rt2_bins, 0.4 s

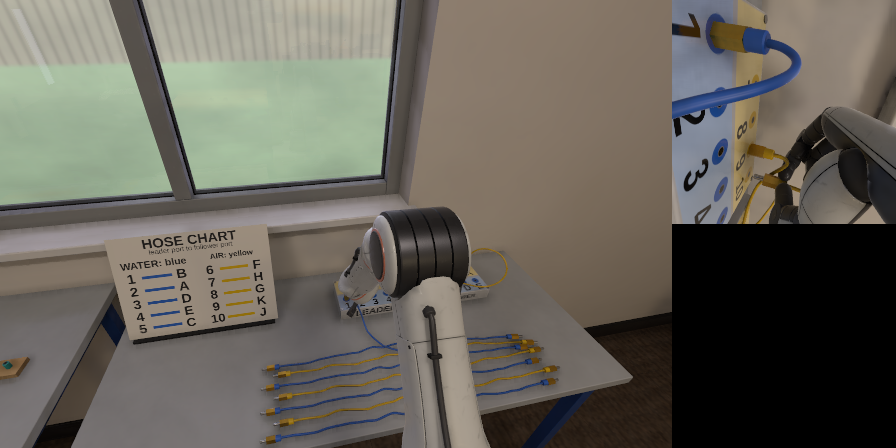R 749 -187 90, 23 -85 -48, 97 25 3, 0, tips 22 52 156, 26 78 159, 9 64 88, -15 61 79, -32 60 71. Base. Camera 30 140 774, 82 -15 -56, -18 -98 0

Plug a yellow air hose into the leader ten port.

0 128 128 157 128 128 128 255 127 122 131 127 133 132 128 128 127 128 129 127 128 128 128 128 128 128
